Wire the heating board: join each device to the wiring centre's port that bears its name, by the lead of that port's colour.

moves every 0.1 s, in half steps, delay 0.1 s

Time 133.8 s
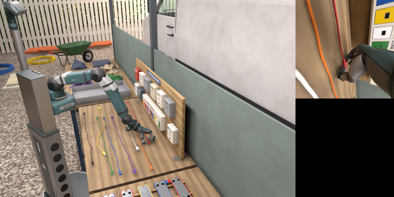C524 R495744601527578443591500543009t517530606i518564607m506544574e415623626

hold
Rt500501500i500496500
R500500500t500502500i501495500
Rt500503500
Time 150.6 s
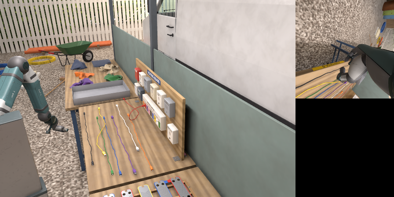C524 R353716610571565529435543563015t518526606i517568608m507543574e329582556

B551499474
R502500500 B555499472
B559499468
B563499465
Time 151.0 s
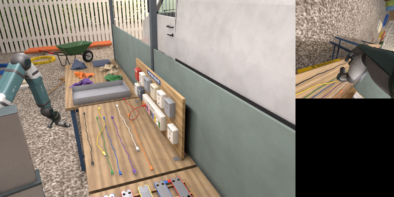C524 R353716624573564523440543568015t518526606i517568608m507543574e325582570

R500500500 B566499462
B568498459
B570498456
B572498455
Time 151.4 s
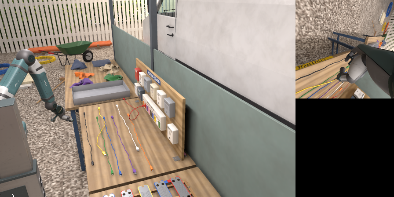C524 R356716646575564513450543575015t518526606i517568608m507543574e321582599

B574498455
B576497453
B576497452
B575497453
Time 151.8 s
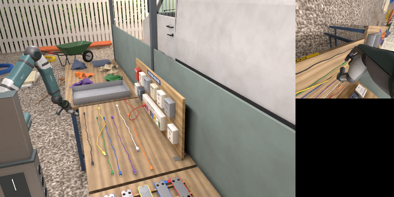C524 R361716665576564504459543581015t518526606i517568608m507543574e320582619

B575497454
B575497454
B574497455
B571497456
